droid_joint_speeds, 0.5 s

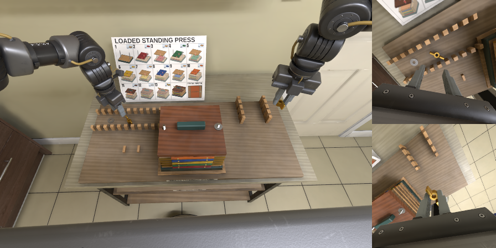R joints 114 44 -123 112 -69 10 -4, 488 -333 269, 0 0 -100, -37 -93 0, 18. L joints 88 24 -115 73 -64 7 99, 596 251 123, -1 -3 -100, -66 -75 3, 44. Torso joints 864. Base. Camera 120 -4 726, 55 -3 -84, -6 -100 0

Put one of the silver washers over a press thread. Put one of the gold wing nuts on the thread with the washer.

[0.00, 0.00, 0.00, 0.00, 0.00, 0.00, 0.00, 0.91, -0.18, -0.01, -0.06, -0.51, 0.09, 0.10, -0.14, 0.60, 0.000, 0.000, 0.000, 0.000]
